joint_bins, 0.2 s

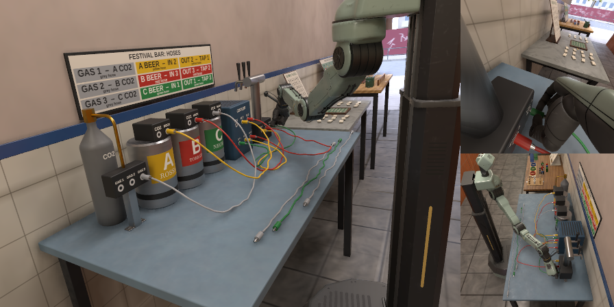R joints 63 53 50 -1 -69 46, 489 -715 861, 42 9 -90, -16 -97 -17, 0, tips 22 43 128, 24 71 131, 8 55 75, -14 52 68. Torso joints 540. Base. Camera 130 1064 1309, 32 -90 -31, -95 -31 -9

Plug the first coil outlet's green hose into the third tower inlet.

127 128 129 125 126 131 0 128 128 128 128 128 128 128 128 128 128 128 128 128 128 128 128
